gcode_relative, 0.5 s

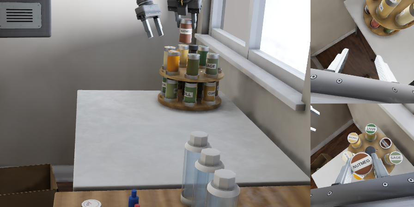R 636 -2 299, 34 45 -83, 79 -61 0, 43. L 625 273 219, 24 -37 -90, -84 -54 0, 64. Camera -64 -1497 514, 35 89 -30, 93 -36 5

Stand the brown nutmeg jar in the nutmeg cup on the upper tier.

T1 G91 G1 X95.9 Y-1.4 Z-30.9 A0.0 B-0.1 C-2.8 S34.9
T2 G91 G1 X0.1 Y0.3 Z-0.2
